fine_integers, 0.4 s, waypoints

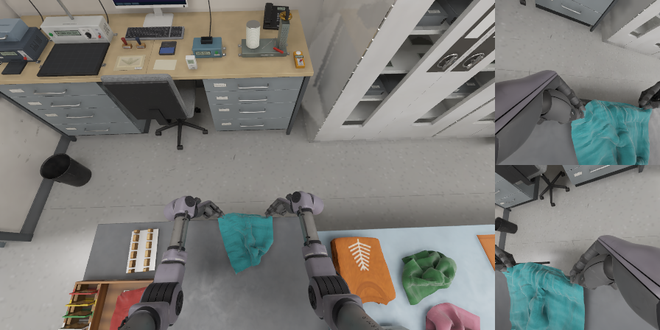R 378 -105 818, -45 76 -46, 71 0 -70, 0, tips 14 41 125, 21 50 125, 5 48 126, -12 43 55, -28 40 51. L 378 114 817, -43 -79 -44, -71 0 70, 0, tips 14 -40 125, 20 -47 125, 5 -50 127, -12 -43 56, -28 -41 51. Base. Camera 220 -2 1731, 41 -1 -91, -3 -100 0
37813,-10493,81845,-16973,-11572,-766,0,1435,4076,12499,2064,5001,12547,500,4775,12581,-1184,4345,5537,-2775,4014,5055,37811,11442,81736,16889,-11244,1082,0,1418,-3993,12545,2041,-4727,12453,500,-4986,12684,-1178,-4287,5553,-2783,-4054,5072,0,0,0

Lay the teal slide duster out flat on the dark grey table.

36611,-10923,92775,-17046,-14849,-5227,0,1775,6371,11515,1972,3687,11980,500,3662,11917,-1162,4288,5565,-2740,3962,5103,36594,11903,92739,17056,-14743,5354,22,1754,-6474,11518,1951,-3745,12052,500,-3698,11978,-1156,-4207,5618,-2765,-4070,5077,3,5,3
